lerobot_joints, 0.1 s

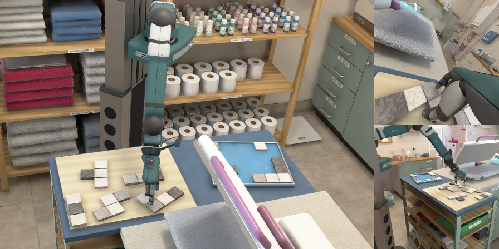R joints 65 64 81 -3 13, 364 -599 904, 13 3 -99, 26 -97 0, 36, tips 15 11 124, 15 82 125, 7 43 74. Torso joints 784. Base. Camera 908 -1768 2099, -30 77 -57, 90 42 10
{"j1.pos": 65.0, "j2.pos": 64.3, "j3.pos": 81.5, "j4.pos": -3.4, "j5.pos": 12.7, "grip.pos": 38, "thumb_x.pos": 15.5, "thumb_y.pos": 11.3, "thumb_z.pos": 124.1, "index_x.pos": 14.8, "index_y.pos": 82.1, "index_z.pos": 125.2, "middle_x.pos": 6.6, "middle_y.pos": 43.4, "middle_z.pos": 73.7, "t1.pos": 783.6, "forward.pos": 0.0, "left.pos": 0.0, "turn_left.pos": 0.0}

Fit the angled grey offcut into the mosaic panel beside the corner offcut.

{"j1.pos": 66.5, "j2.pos": 64.2, "j3.pos": 84.9, "j4.pos": -9.9, "j5.pos": 28.2, "grip.pos": 38, "thumb_x.pos": 15.3, "thumb_y.pos": 11.4, "thumb_z.pos": 124.1, "index_x.pos": 14.8, "index_y.pos": 81.9, "index_z.pos": 125.2, "middle_x.pos": 6.6, "middle_y.pos": 43.4, "middle_z.pos": 73.8, "t1.pos": 783.6, "forward.pos": 0.1, "left.pos": 0.0, "turn_left.pos": 0.0}
